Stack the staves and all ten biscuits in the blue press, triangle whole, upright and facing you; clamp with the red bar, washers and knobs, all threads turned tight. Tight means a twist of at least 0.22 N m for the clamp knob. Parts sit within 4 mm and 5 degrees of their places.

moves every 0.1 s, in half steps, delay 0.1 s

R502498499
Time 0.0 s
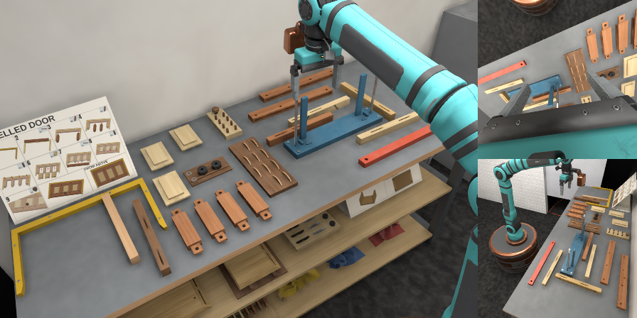C541 R541638469500600500406500465110

B501498500
B504493500
B508485500
B512477500
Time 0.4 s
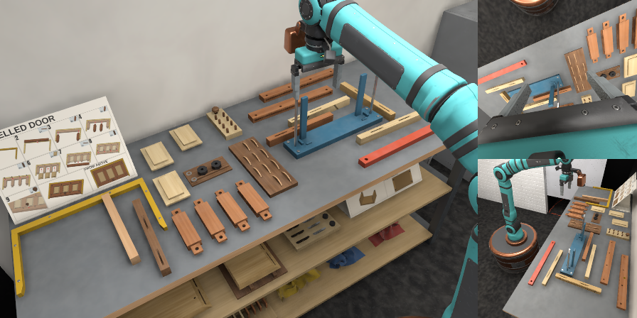C541 R541638471500600500406500465110

B516470500
B520463500
B524456500
B527451500
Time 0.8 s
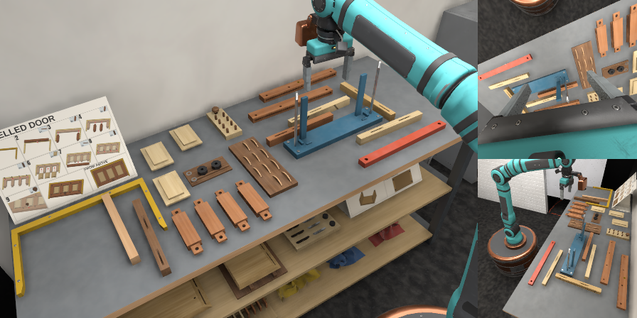C541 R551638482500600500406500465110

B529446500
B531442500
B533438500
B535436500
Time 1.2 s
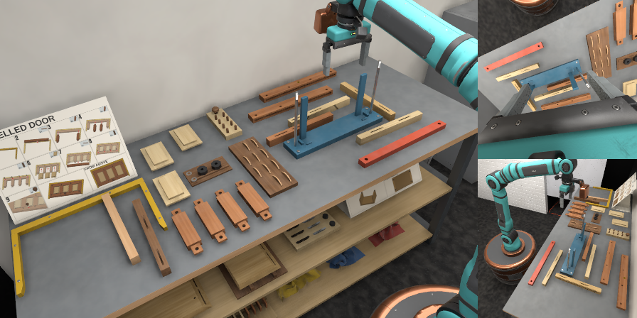C541 R568638502500600500407500465110

B535435500
B535434500
B535434500
B535435500
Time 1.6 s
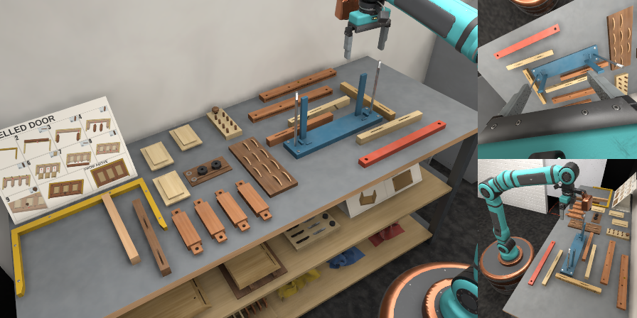C541 R588638525500600500407500465110

B534438499
B532441499
B529446500
B527450500
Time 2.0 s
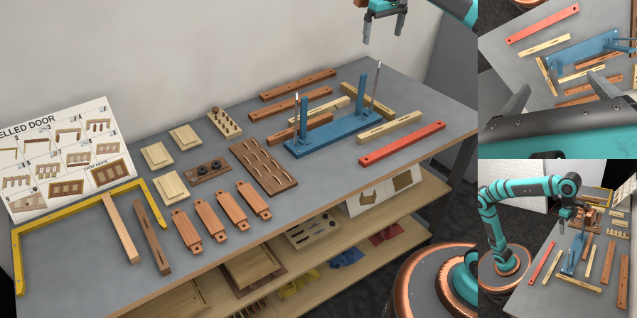C541 R607638547500600500406500465110

B524456500
B521462500
B517469500
B513476500
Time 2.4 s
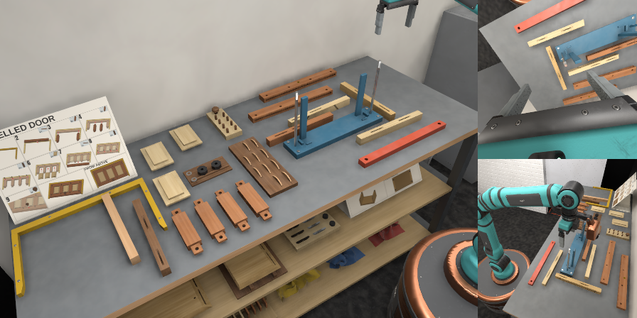C541 R620638562500600500406500465110

B508484500
B504491500
hold
hold
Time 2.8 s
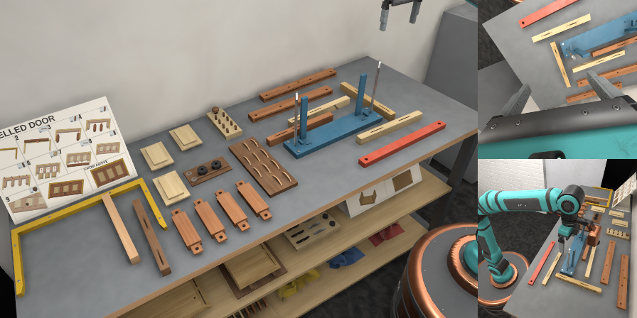C541 R625638567500600500406500465110

R500502500
R505516509
R508538519
R513572538500498500500
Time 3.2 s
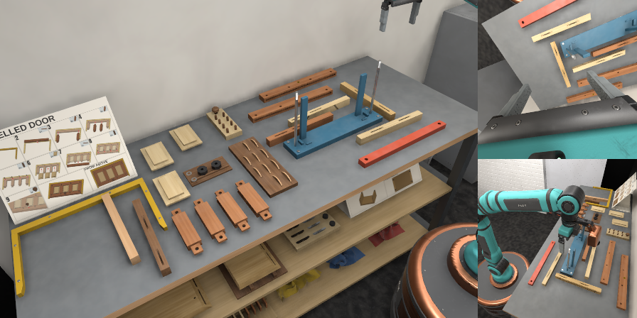C541 R625639567500600500406500465110

R515604555500496500500
R514632567500494500500
R510646572500492500460
R503654570500492500460
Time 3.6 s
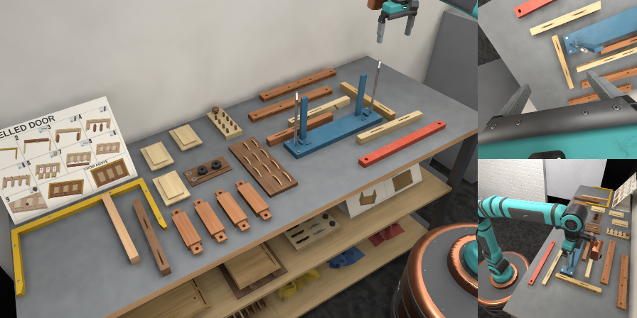C541 R627656576500600499407500463108

R495658566501490502460
R482660559501490502464
R468660552503490500500
R451658541502490499500
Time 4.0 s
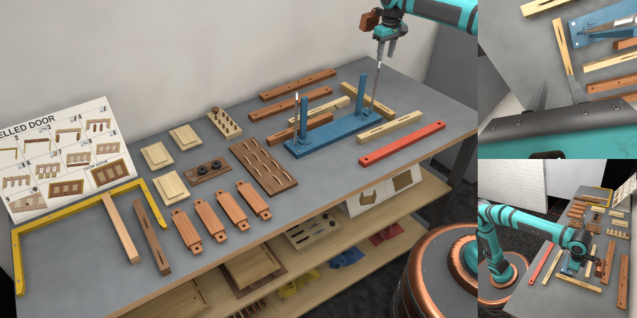C541 R625681586500600499409499458040

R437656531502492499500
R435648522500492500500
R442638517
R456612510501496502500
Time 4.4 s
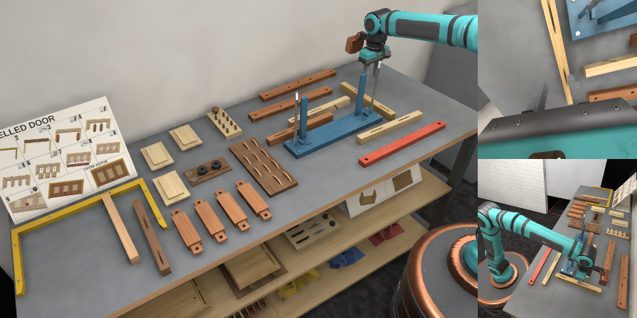C541 R616705592501600499411500454040

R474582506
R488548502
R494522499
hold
